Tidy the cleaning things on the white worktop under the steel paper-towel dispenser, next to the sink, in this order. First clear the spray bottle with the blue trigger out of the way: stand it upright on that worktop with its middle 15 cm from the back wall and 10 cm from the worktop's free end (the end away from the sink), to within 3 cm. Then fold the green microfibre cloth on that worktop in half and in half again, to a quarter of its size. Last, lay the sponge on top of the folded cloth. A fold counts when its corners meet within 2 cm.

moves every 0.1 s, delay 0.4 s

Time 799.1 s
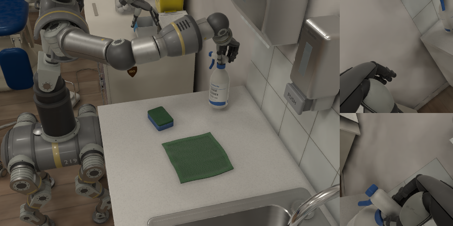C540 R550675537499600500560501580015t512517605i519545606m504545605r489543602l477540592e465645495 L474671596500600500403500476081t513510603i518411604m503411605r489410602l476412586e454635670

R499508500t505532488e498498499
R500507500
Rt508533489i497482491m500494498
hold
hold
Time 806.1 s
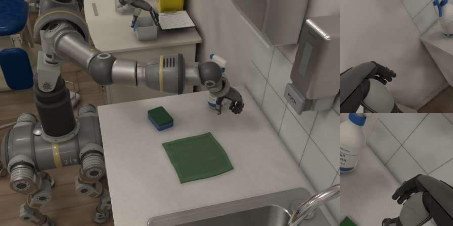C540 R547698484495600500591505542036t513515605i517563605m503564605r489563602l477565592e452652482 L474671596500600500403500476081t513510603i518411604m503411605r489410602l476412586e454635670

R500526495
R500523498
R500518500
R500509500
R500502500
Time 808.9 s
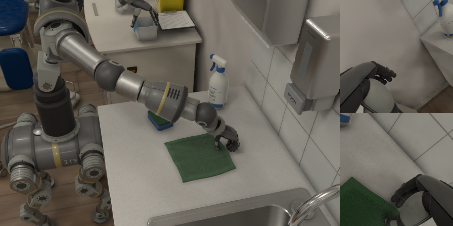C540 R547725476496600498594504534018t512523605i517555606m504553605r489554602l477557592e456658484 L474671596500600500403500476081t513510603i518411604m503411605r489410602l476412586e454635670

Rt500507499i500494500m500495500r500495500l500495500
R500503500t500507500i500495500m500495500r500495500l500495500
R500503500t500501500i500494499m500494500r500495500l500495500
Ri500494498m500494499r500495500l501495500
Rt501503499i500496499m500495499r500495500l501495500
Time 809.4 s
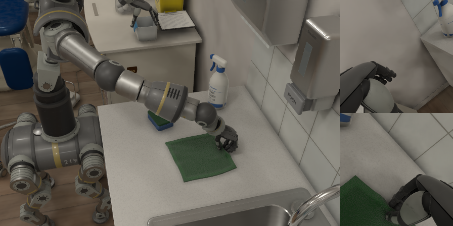C540 R547725475495600498594505534005t512528605i518545606m503546606r489548602l476549592e456658484 L474671596500600500403500476081t513510603i518411604m503411605r489410602l476412586e454635670

Rt502519494i499491497m500496497r500495500l501495500
R499504499t504533485i498484493m501493495
Rt506541476i497479488m501490493l500498500
hold
Rt506539477
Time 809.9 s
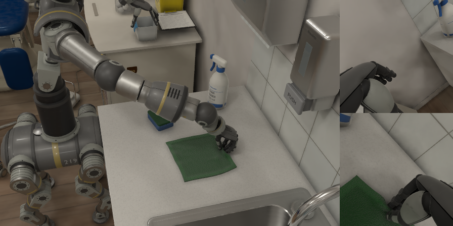C540 R547725476496600498594505534001t512529605i518542606m503542606r489540602l477542592e456658484 L474671596500600500403500476081t513510603i518411604m503411605r489410602l476412586e454635670

hold
hold
R497493499501500497500
R493482497502501494500i497477488
R486474495503501491500
R479474494504500490500
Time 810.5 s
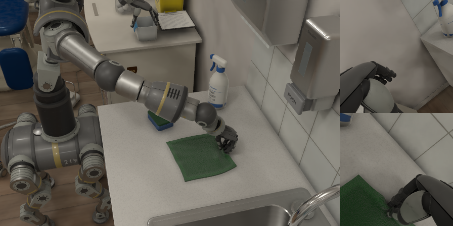C540 R547725475495600498594505534000t513532605i518544606m506544606r489538602l477540592e456658484 L474671596500600500403500476081t513510603i518411604m503411605r489410602l476412586e454635670

R474479493504500491500
R472484491503500491500
R470488490503500492500
R468492490503500492500
R467497490503500492500
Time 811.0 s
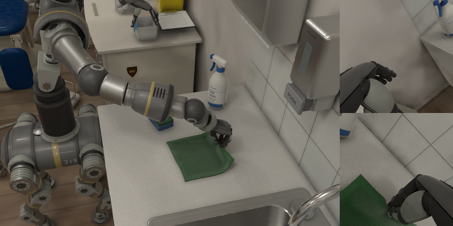C540 R540714473509600503594490533000t513532605i518544606m506544606r489538602l477540592e437659472 L474671596500600500403500476081t513510603i518411604m503411605r489410602l476412586e454635670

R467501490503500492500
R468505490503500492500e461525500
R468510490503499491500
R471517490504499490500
R476521491504500490500
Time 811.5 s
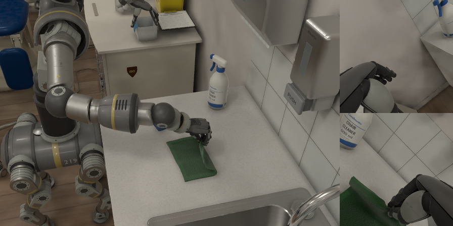C540 R523709468526596508591473532000t513532605i518544606m506544606r489538602l477540592e413676467 L474671596500600500403500476081t513510603i518411604m503411605r489410602l476412586e454635670

R484522494503500491500
R491520498503500492500
R496512499
hold
hold
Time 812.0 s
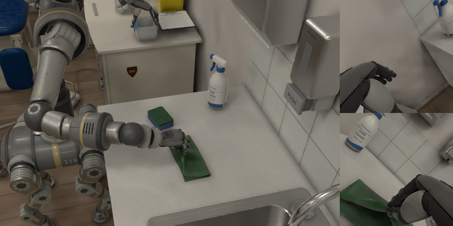C540 R508717462542589514584455530000t513532605i518544606m506545606r489538602l477540592e396692471 L474671596500600500403500476081t513510603i518411604m503411605r489410602l476412586e454635670

hold
R500501500t505533481i498480490m499489494r500502500l499502500
Rt502515493i499495497m498500498r500507500l498510501
Rt500492499i500514500m497514500r499519501l498519501
Rt500483500i500514499m497518499r499522500l501523500
Rt500479501i500519499m498517500r500516500l502516499
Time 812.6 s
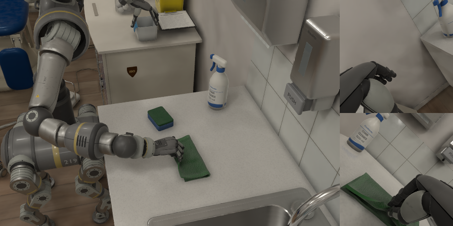C540 R507721462547587516582450529000t513532605i518544606m506545606r489538602l477540592e395696472 L474671596500600500403500476081t513510603i518411604m503411605r489410602l476412586e454635670

Rt500487500i500511499m499508499r501509499l502507499
Rt500496500i500505500m500502500l501502499
hold
Rl500501500
R499500500i500499500
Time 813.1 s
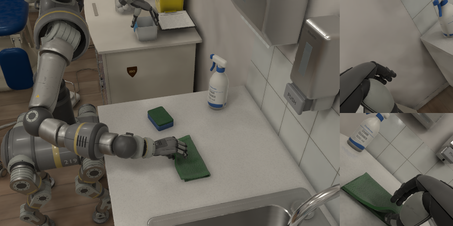C540 R507721462547587516582450529033t513517604i518561605m503563605r489561602l476564592e395696472 L474671596500600500403500476081t513510603i518411604m503411605r489410602l476412586e454635670

hold
hold
hold
R499500499
R495497498499500502500
R487493496498500505500
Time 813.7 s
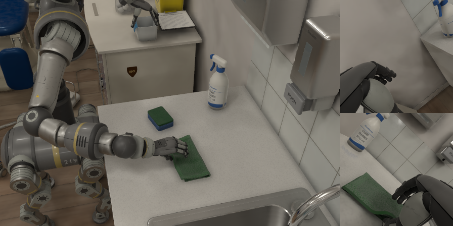C540 R507721462547587516582450529035t513515604i518563605m504563605r489564602l477565592e395696472 L474671596500600500403500476081t513510603i518411604m503411605r489410602l476412586e454635670

R484487495497500508500e491480493
R485482495497500510500e492474491
R491478496497501512500
R497475497496504513500
R503480497498508511500
R507491496501513508500
